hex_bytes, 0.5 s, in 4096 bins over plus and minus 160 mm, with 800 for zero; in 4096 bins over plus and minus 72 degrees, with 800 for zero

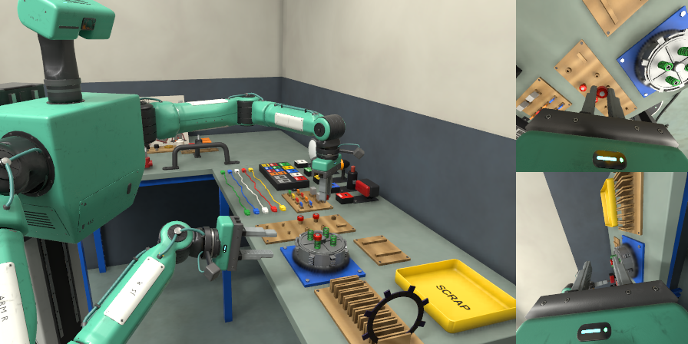R 23 437 775, 95 16 26, -16 99 -5, 40. L 203 452 1099, 0 100 0, -55 0 -83, 21. Base. Camera 585, 0 33 95, 100 0 0

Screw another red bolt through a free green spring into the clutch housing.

8048017FF800800800A1D975B637A58017FE1B6DD9800800800
